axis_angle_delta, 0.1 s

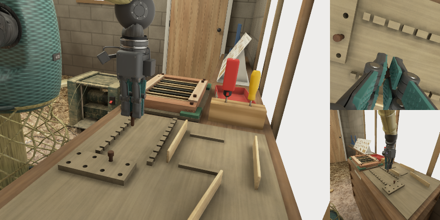R 596 -418 121, 0 2 -100, 21 98 1, 7. Base. Camera 693 -976 344, -3 93 -36, 100 6 7

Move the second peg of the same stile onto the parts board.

position: 0.6 -5.9 -0.8; rotation: -0.94 -0.31 0.13 0.7; gripper: 0.0
base: 0.0 0.0 0.0
